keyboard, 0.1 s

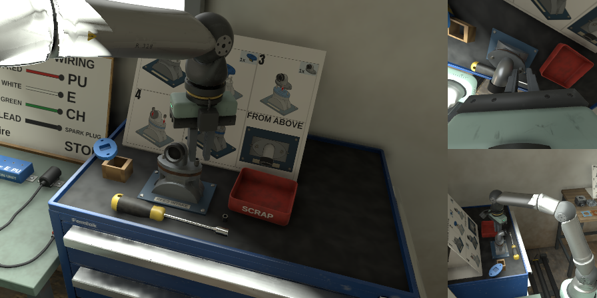R -3 410 573, 0 100 0, 96 0 28, 17. Camera 522, 6 57 82, 99 -11 0

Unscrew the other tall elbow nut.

> w1 e12
